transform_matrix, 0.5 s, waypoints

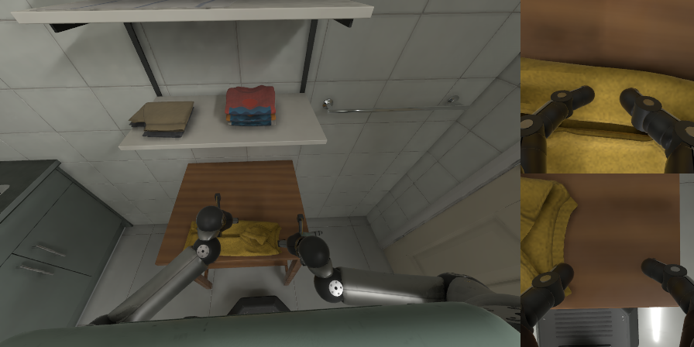R 369 -152 834, 44 1 -90, 2 -100 0, 57, tips 0 -38 145, 23 103 129, 0 37 146, -23 103 129. L 460 117 840, 41 0 -91, 0 -100 0, 21, tips 0 20 145, 23 -103 129, 0 -19 147, -23 -103 129. Base. Head -3 49. Camera 131 -16 1507, 66 -3 -75, -5 -100 -1
right matrix: 0.895 0.021 0.445 0.369 0.017 -1.000 0.013 -0.152 0.445 -0.004 -0.896 0.834; gripper: 0.057; thumb: 0.000 -0.038 0.145; index: 0.023 0.103 0.129; middle: 0.000 0.037 0.146; ring: -0.023 0.103 0.129
left matrix: 0.911 0.003 0.412 0.460 0.001 -1.000 0.005 0.117 0.412 -0.004 -0.911 0.840; gripper: 0.021; thumb: 0.000 0.020 0.145; index: 0.023 -0.103 0.129; middle: 0.000 -0.019 0.147; ring: -0.023 -0.103 0.129
base: 0.000 0.000 0.000
head: -0.053 0.849

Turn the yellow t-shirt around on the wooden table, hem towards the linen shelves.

right matrix: 0.896 0.019 0.445 0.369 0.019 -1.000 0.005 -0.147 0.445 0.004 -0.896 0.835; gripper: 0.058; thumb: 0.000 -0.039 0.145; ring: -0.023 0.102 0.129
left matrix: 0.912 0.002 0.411 0.460 0.004 -1.000 -0.003 0.122 0.411 0.005 -0.912 0.839; middle: 0.000 -0.018 0.147
base: 0.000 0.003 0.001
